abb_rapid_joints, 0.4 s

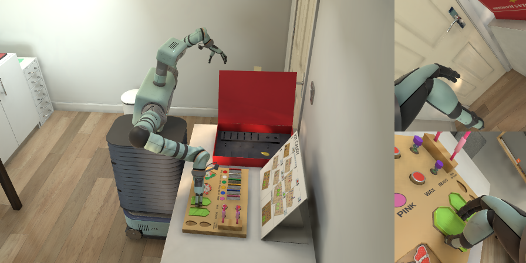R joints 59 116 -69 121 94 -92 152, 373 -551 37, -2 2 -100, -1 -100 -2, 42, tips 13 12 104, 18 66 105, 3 66 105. L joints -23 83 76 125 131 -110 61, 361 432 247, 0 0 -100, -100 0 0, 81, tips 13 11 103, 18 -89 104, 4 -89 105. Torso joints 146. Base. Camera 566 -1686 1266, -13 80 -59, 99 14 -4
T_ROB_R: MoveAbsJ [58.6,116.1,-68.8,120.6,94.1,-92.2,151.6], vmax, fine, tool0;
T_ROB_R: g_MoveTo 41.8;
T_ROB_R: Set_thumb [12.5,11.9,104.4];
T_ROB_R: Set_index [17.7,66.2,105.1];
T_ROB_R: Set_middle [3.4,66.4,105.1];
T_ROB_L: MoveAbsJ [-22.8,83.3,76.4,124.5,131.1,-110.3,60.8], vmax, fine, tool0;
T_ROB_L: g_MoveTo 80.6;
T_ROB_L: Set_thumb [13.3,10.9,102.8];
T_ROB_L: Set_index [18.0,-89.1,103.9];
T_ROB_L: Set_middle [3.9,-89.2,105.2];
Set_torso [145.9];
Set_base [0.0,0.0,0.0];

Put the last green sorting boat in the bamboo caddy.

T_ROB_R: g_MoveTo 48.9;
T_ROB_R: Set_thumb [12.4,7.7,104.5];
T_ROB_R: Set_index [17.9,70.0,105.1];
T_ROB_R: Set_middle [3.4,70.3,105.1];
T_ROB_L: Set_thumb [13.2,10.9,102.7];
T_ROB_L: Set_index [17.2,-89.8,104.0];
T_ROB_L: Set_middle [3.9,-88.8,105.2];
